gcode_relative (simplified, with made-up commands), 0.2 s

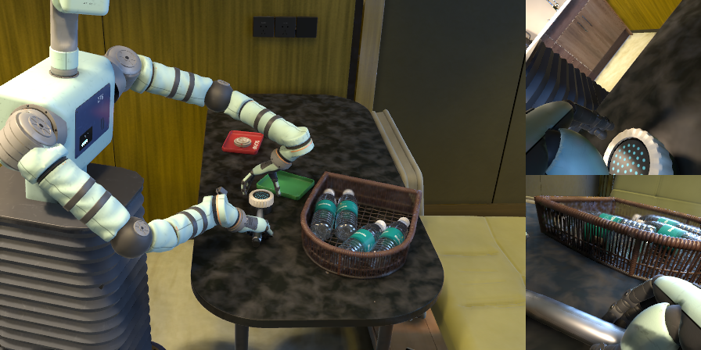R 488 144 16, -10 57 -82, 99 16 0, 19, tips 12 24 104, 18 56 105, 4 56 105. L 465 292 64, 0 0 -100, 99 13 0, 81, tips 13 9 104, 18 -88 105, 4 -88 105. Base. Camera 837 -1365 1041, -19 86 -48, 97 23 3

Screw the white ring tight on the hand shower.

T1 G91 G1 X0.0 Y0.0 Z0.0 A0.0 B0.0 C0.0 S4.4
T2 G91 G1 X0.9 Y-0.1 Z2.9 A0.1 B-0.1 C20.5 S80.6
